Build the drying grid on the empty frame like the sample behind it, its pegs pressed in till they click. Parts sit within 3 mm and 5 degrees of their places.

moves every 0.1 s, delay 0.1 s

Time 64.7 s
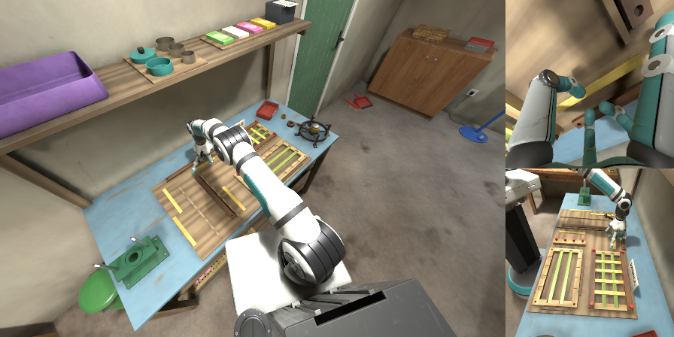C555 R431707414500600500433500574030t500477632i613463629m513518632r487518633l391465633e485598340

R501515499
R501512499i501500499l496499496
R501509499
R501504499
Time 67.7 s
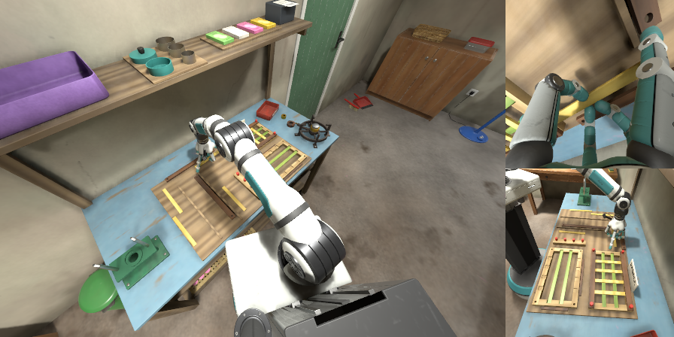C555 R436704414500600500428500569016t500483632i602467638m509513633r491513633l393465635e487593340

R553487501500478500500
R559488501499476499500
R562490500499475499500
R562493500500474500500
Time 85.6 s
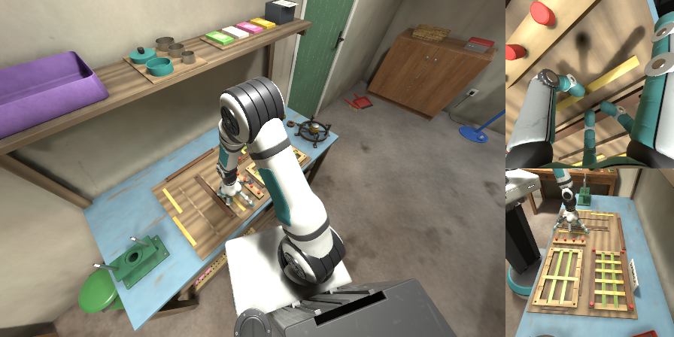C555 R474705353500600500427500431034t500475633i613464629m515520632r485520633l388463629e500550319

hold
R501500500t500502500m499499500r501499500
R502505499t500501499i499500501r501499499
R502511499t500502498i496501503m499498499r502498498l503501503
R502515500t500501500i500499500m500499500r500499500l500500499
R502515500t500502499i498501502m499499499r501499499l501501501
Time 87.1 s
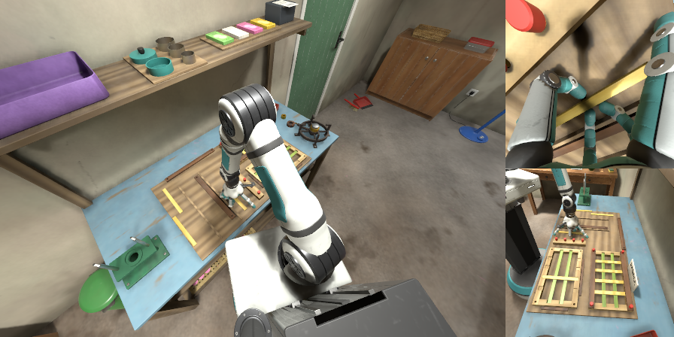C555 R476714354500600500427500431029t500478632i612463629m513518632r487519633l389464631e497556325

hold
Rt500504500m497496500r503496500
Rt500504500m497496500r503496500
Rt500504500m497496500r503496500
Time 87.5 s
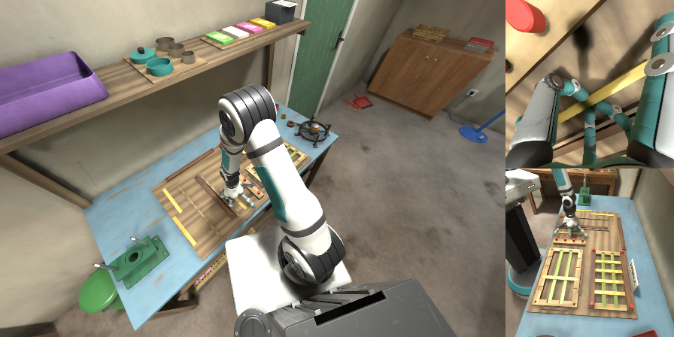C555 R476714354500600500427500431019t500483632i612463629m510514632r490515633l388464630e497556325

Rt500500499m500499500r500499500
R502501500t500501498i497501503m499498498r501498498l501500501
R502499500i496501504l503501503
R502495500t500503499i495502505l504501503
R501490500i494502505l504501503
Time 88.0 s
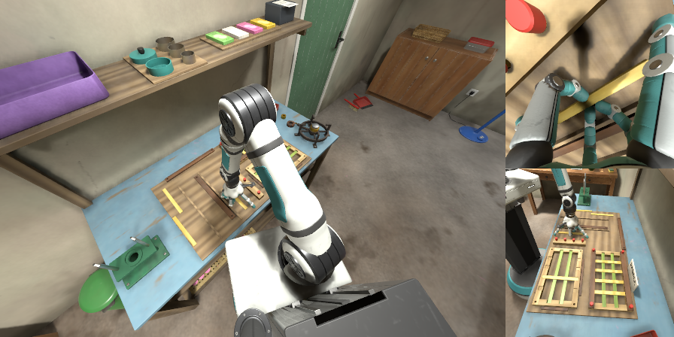C555 R476714354500600500427500431018t500483632i611464631m510514632r490514632l389464631e497556325

R501486499i497501502
R501484499l505502504
R501485499i498501502l505502504
R501489500i496501503
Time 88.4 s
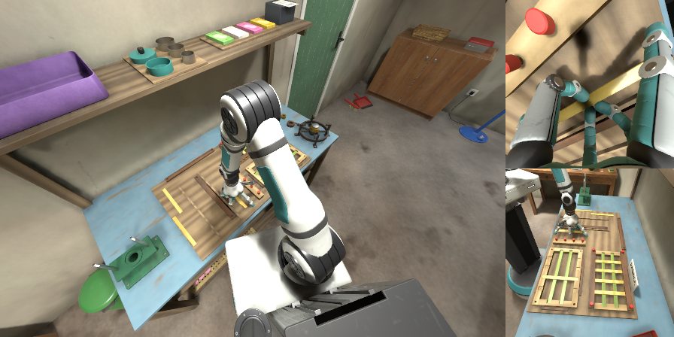C555 R476709354500600500427500431016t500484633i606466635m509513632r491514632l394465635e499553322

hold
R501498500i500500499r500499500
Ri499500500l501500501
hold
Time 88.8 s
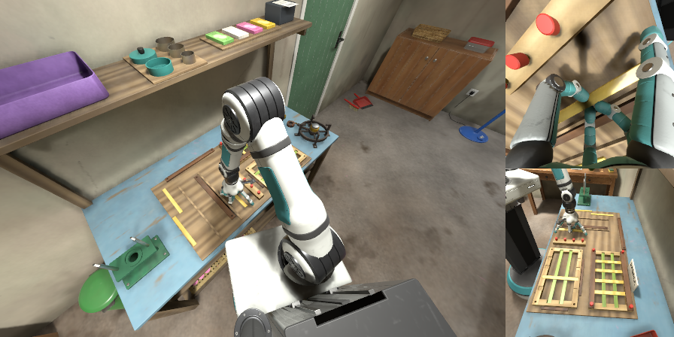C555 R476707354500600500427500431016t500484633i602467638m509513632r491513632l397467638e500551321

R503495501
R508488505l499500499
R515483512
R523481520
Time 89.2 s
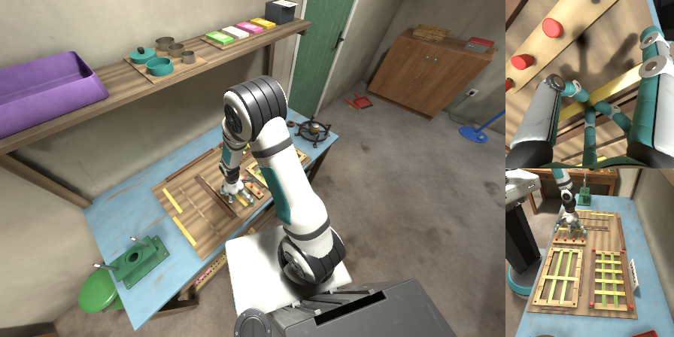C555 R477705355500600500427500431016t500484633i602467638m509513632r491513632l398467638e502549320

R531482527t500502498m500498500l501500500
R536484532
R538486535
R539489535
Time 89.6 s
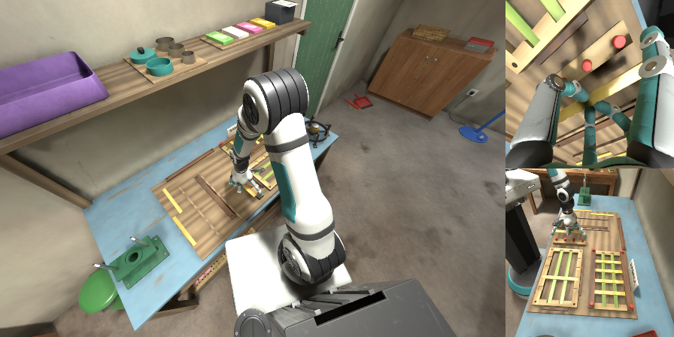C555 R488697366500600500427500431016t500484632i602467638m509513632r491513632l398467638e512546321

R540491535
R540493535
R540495535500499499500
R540496535
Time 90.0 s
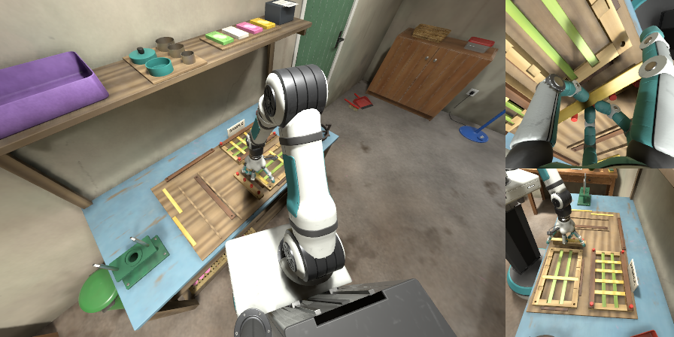C555 R505694381499600500427499431016t500484632i602467638m509513632r491513632l399467638e521547326

R539498535
R539499536
R540500536
R540502535
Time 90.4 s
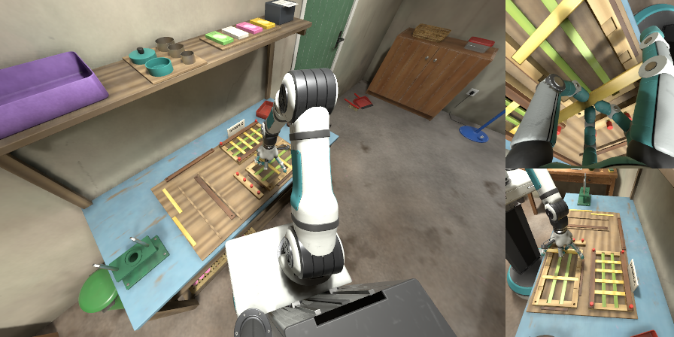C555 R521693397500600499428499431016t500484632i602467638m509513632r491513632l399467638e529552333

R539504535501500500500
R539506535
R537508533
R534510530
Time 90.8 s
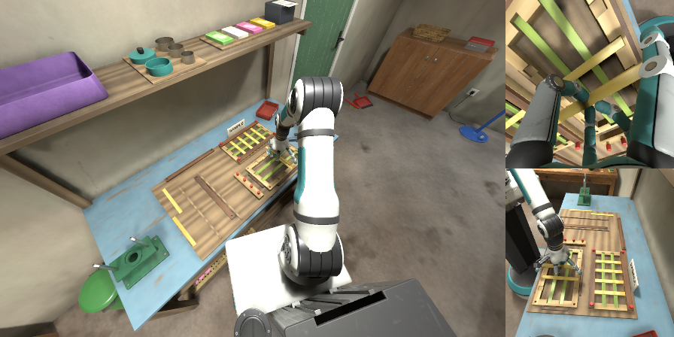C555 R537695412500600500428499431016t500484632i602467638m509513632r491513632l399467638e537560340

R529512526
R523514521
R516515514
R510514507
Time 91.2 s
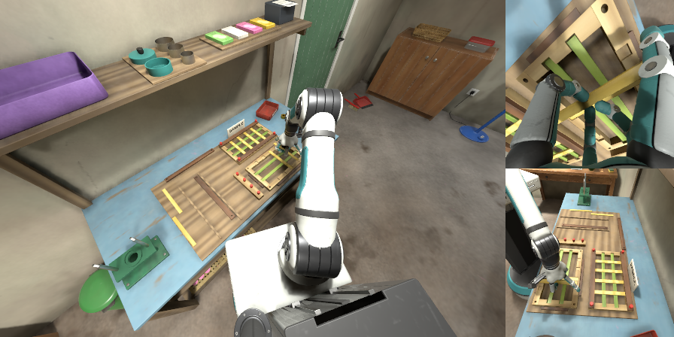C555 R550700424500600499428499431016t500484632i602467638m509513632r491513632l399467638e543571347

R505510503
R501504501
hold
hold
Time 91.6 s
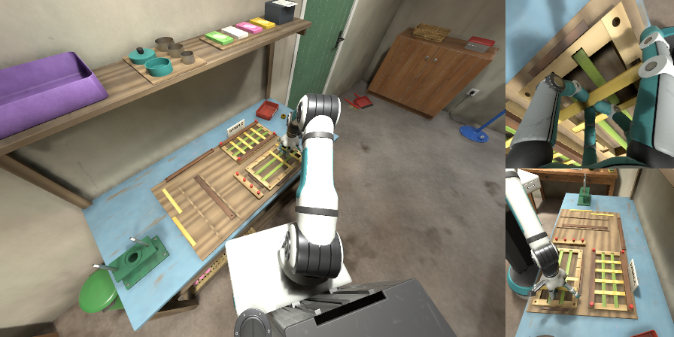C555 R553705426500600500428500431016t500484632i602467638m509513632r491513632l399467638e545575349

hold
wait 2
R499499498
hold
hold
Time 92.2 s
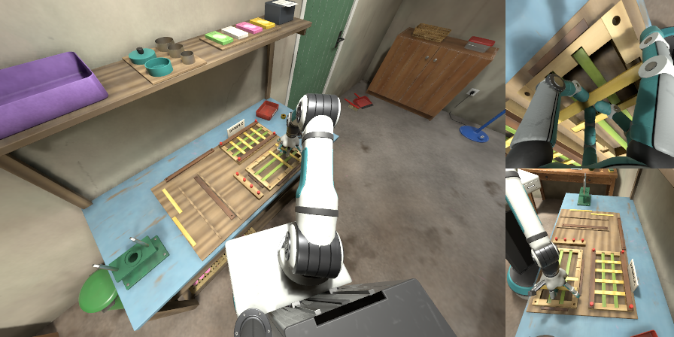C555 R552705426500600500428500431016t500484632i602467638m509513632r491513632l399467638e545575349

hold
R500504497
R499509496
R499509497
R499506499
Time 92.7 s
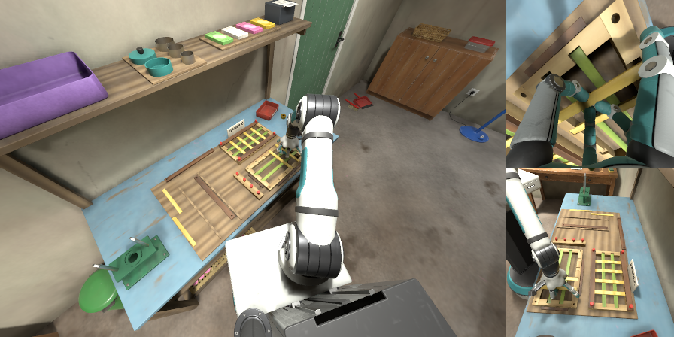C555 R552707425500600500428500431016t500484632i602467638m509513632r491513632l399467638e544576350

R499504500
R499503501
R501503501
R503503501
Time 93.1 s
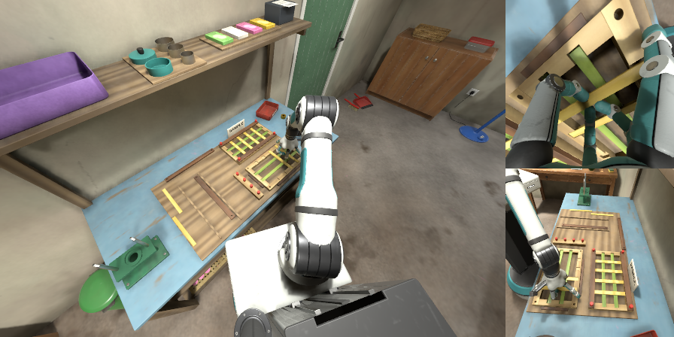C555 R552709426500600501428500431016t500484632i604466636m509513632r491513632l397466637e544577351

R502502500
R501502499i498500502m500499499r500499500l502500502
R500501498t500501500i499500501m500499500l501500501
Rt500499500i499500501m500501500r500501500l501500501
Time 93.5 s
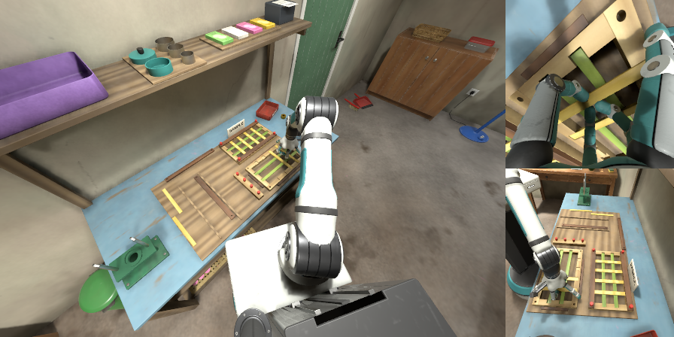C555 R552709426500600500428500431016t500484632i605466635m509513632r491513632l395466635e545578351

Ri500500499m501501500r499501500
Rt500499500
Rt500498500i499500501m501501500r499502500
Rt500496500i498501502m502503500r498503500
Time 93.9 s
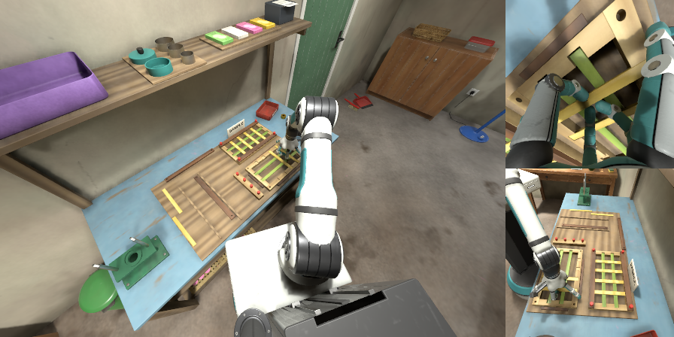C555 R552710426500600500428500431018t500483633i606466634m510514633r490514632l393466634e545578351

Rt500494500i501500500m503505500r497504500l500500499
Ri504499497m503504500l497498497
Ri506498495l496498496
Rl495498496
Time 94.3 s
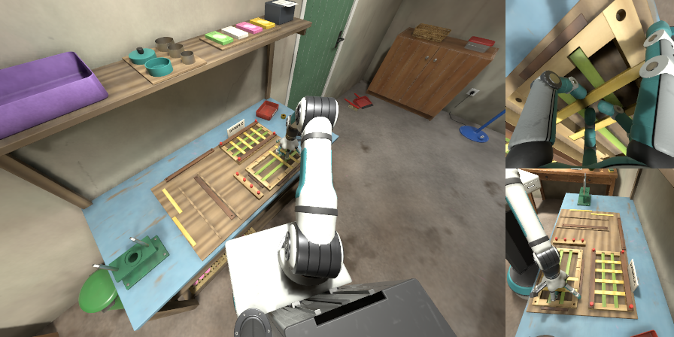C555 R552710426500600500428500431028t500478633i608466634m513518632r488518632l392466633e545578351

Ri503498497
hold
hold
R497491498500502500500
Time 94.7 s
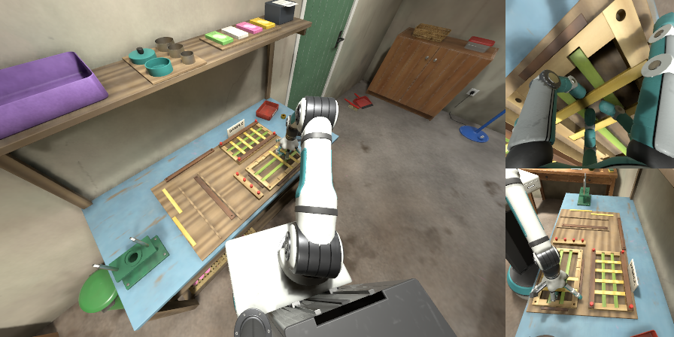C555 R552710426500600500428500431030t500477633i612463630m514519633r487518632l387463629e545578351

R491483495500505500500
R478481489500512500500
R465485482500520500500
R453489477500526500500
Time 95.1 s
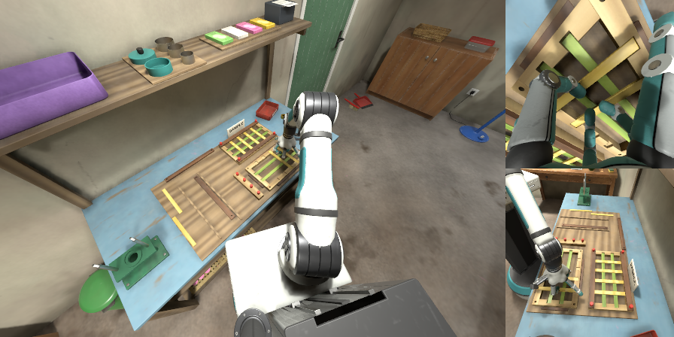C555 R545704423500600500420500441030t500477633i612463630m514519633r487518632l387463629e542573348

R447491474500529500500
R445493472500531501500
R445494472500532501500
R445495472499532501500
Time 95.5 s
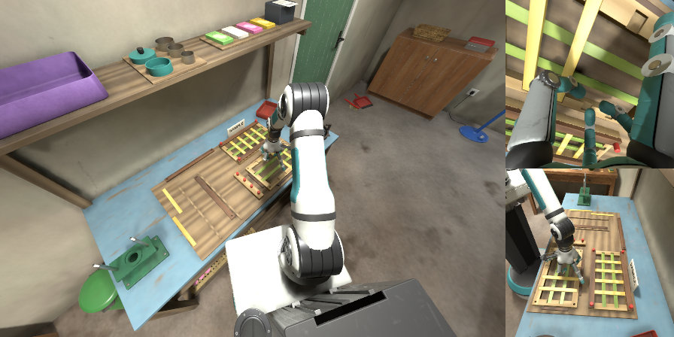C555 R524701412500600501402500480030t500477633i612463630m514519633r487518632l387463629e531564343

R445496473499531500500
R445496473500531500500
R446497473500532501500
R446497473500532501500
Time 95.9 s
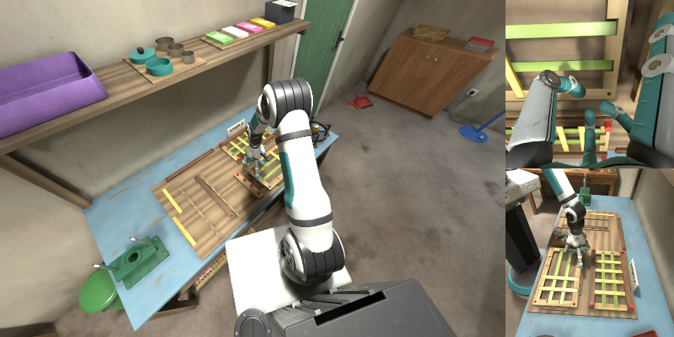C555 R500699401501600500403501525030t500477633i612463630m514519633r487518632l387463629e519559337

R446497473500531501500
R446498473499531501500
R446499473499532501500
R446499473500532501500
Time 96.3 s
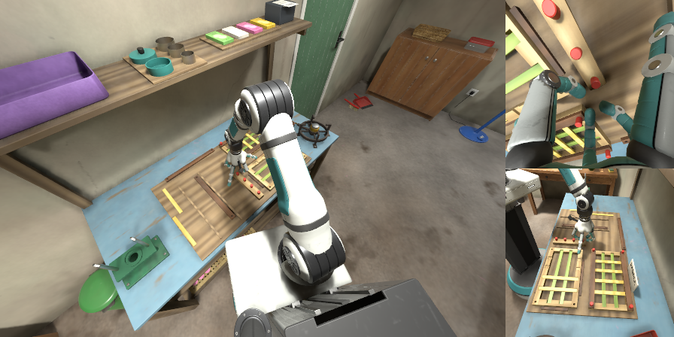C555 R477699389500600500425500566030t500477633i612463630m514519633r487518632l387463629e508557332

R446499473500532501500
R446500473500532501500
R446501473500531501500
R446500473500531501500
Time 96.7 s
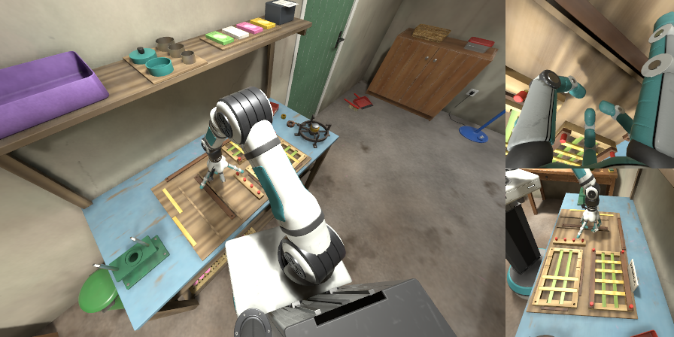C555 R453699378501600500463500593030t500477633i612463630m514519633r487518632l387463629e496559326

R446500473499532501500
R446502473499532501500
R446502473500531501500
R446503472500531500500
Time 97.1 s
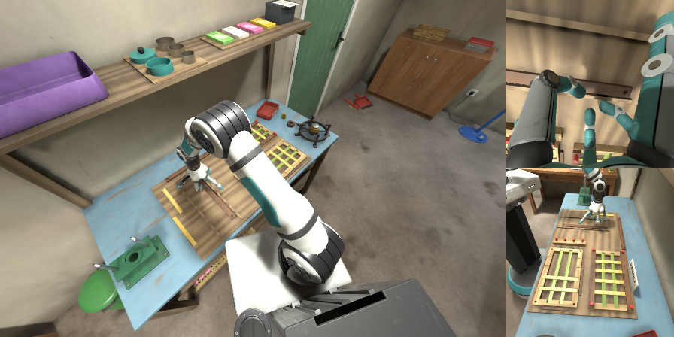C555 R430700367500600500508500600030t500477633i612463630m514519633r487518632l387463629e484563320

R447503473500531500500
R451505475500529501500
R456505477500526501500
R463505481500522501500
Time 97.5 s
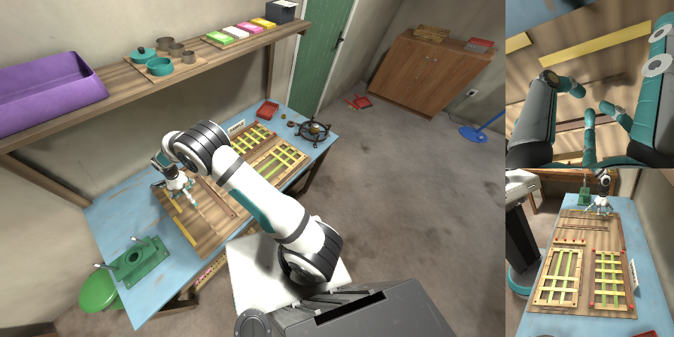C555 R408702356501600500549500587030t500477633i612463630m514519633r487518632l387463629e473571314

R469505484500519501500
R477506488500514501500
R484506491500510501500
R492504495500505501500
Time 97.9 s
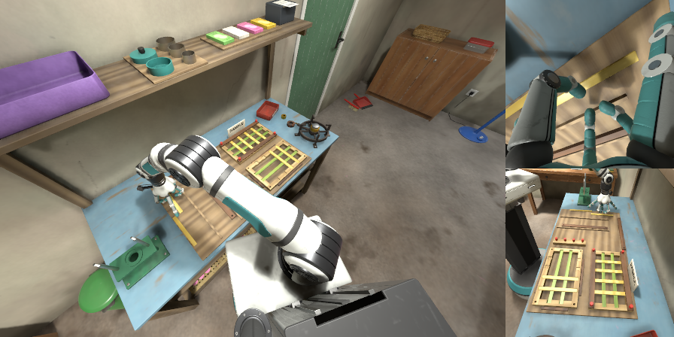C555 R395705350501600500569500572030t500477633i612463630m514519633r487518632l387463629e467579311

hold
hold
hold
hold
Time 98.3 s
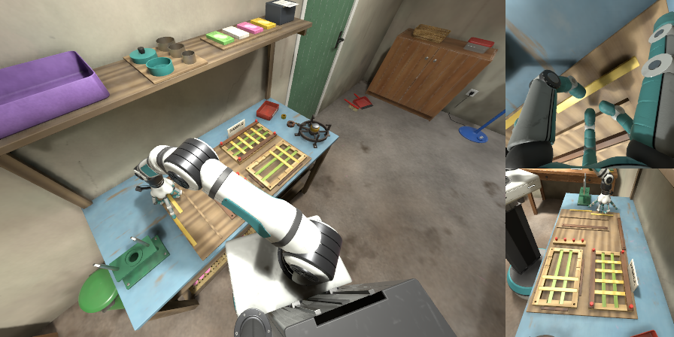C555 R394706349500600500571500570030t500477633i612463630m514519633r487518632l387463629e465581310

hold
R502498500
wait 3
R501505499
R501511499
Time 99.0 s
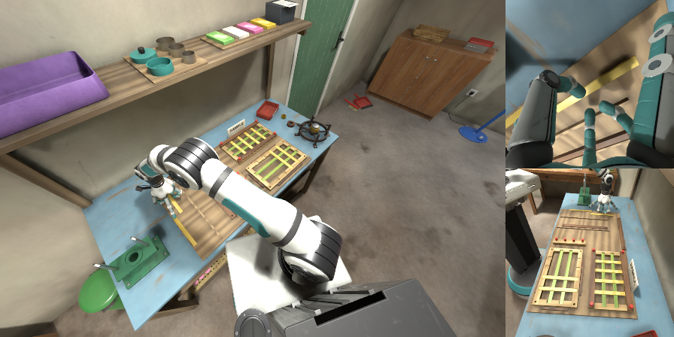C555 R394706349500600500571500570030t500477633i612463630m514519633r487518632l387463629e466581310

R502516499
R502515499
R502513499
R501509500
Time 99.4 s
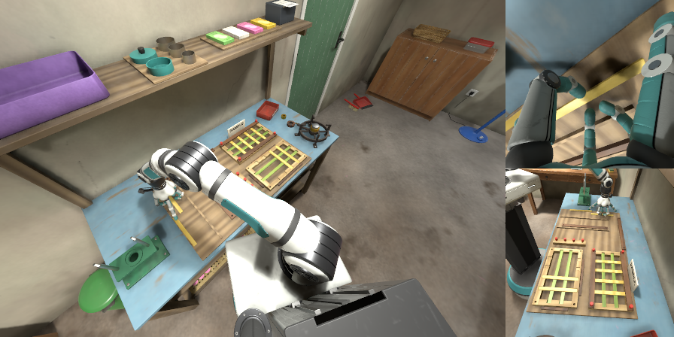C555 R394712349500600500571500570030t500477633i612463630m514519633r487518632l387463629e464585311

hold
hold
R502500499
Rt500504500m498497500r502497500
Rt500505500m497496500r503496500
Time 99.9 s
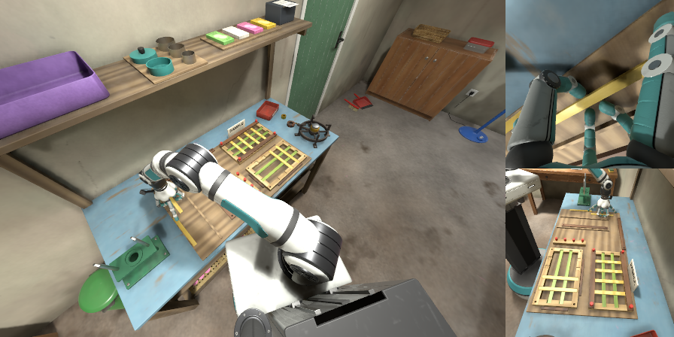C555 R394714349500600499571500570030t500477633i612463630m514519632r487518632l386463628e464587312

Rt500505500
R501500499t500505500m497496500r503496500
Rt500505500m497496500r503496500
Rt500505500m497496500r503496500
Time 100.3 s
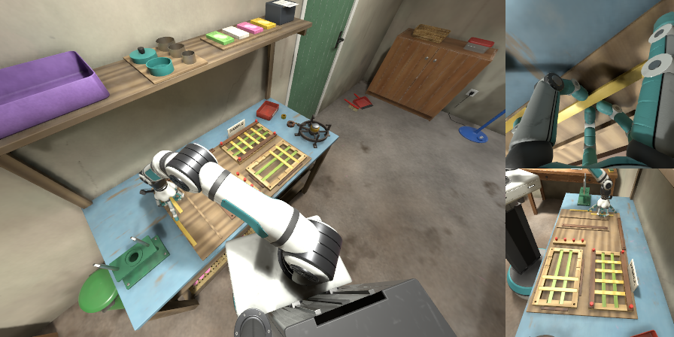C555 R394714349500600499571500570019t500483633i612463630m511515632r490515633l386463628e464587312

Rt500501499m499499499r501499499
Rt500501498i497501503m499498498r501498498l505502505
R501499499i495502504r501498497l506502505
R501495499i495502504r501498498
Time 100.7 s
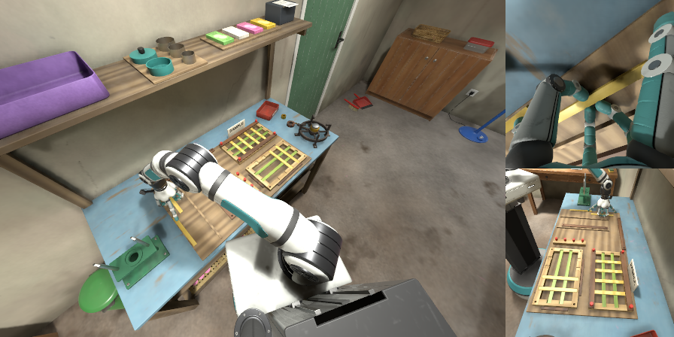C555 R394714350500600500571500570018t500484633i612463630m510514633r490514633l387463629e464587312

R501490499i496501503l506502505
R502486499t500502499i495502504l506502505
R501483499i495502504r500499500l505501504
R501484500l505501504
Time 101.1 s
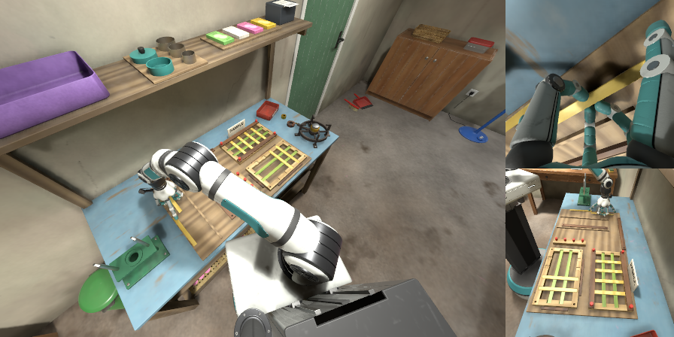C555 R394711349500600499571500570016t500484633i606465635m509513632r491513632l393466634e464584311

R502488499
Rt500502498
R501498499
hold
